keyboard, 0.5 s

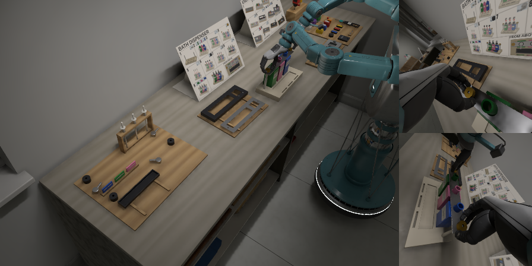R 502 983 1612, 0 100 0, -96 0 -28, 27, tips 16 26 124, 24 68 126, 7 68 125. L 353 983 1412, 0 100 0, 89 0 46, 27, tips 15 -26 124, 23 -68 125, 7 -68 125. Base. Camera 1139, 0 72 70, 100 -1 0

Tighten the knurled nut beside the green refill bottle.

R> w1 e1 x8 thumb 0 4 1 index 0 -7 0 middle 0 -5 0 L> f1 w1 x7 thumb 0 -3 0 index 0 4 0 middle 0 5 0
